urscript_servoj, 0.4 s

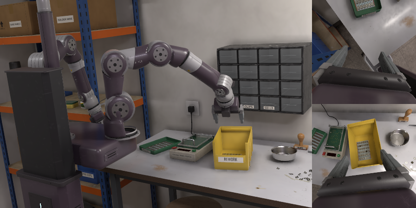R joints 47 0 71 58 52 45 80, 461 -440 219, 60 17 -78, 28 -96 0, 94. L joints 9 -3 59 106 73 22 57, 367 158 125, 23 -33 -92, -71 -70 7, 94. Torso joints 685. Camera -977 -1079 668, 80 56 -22, 56 -83 -9
servoj([0.8279, -0.0079, 1.2471, 1.0088, 0.9139, 0.7862, 1.3916]) # right
rq_move(1) # right
servoj([0.1652, -0.0531, 1.0301, 1.8563, 1.2694, 0.3877, 0.9879]) # left
rq_move(0) # left
set_torso([0.685])

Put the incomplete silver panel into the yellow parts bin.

halt
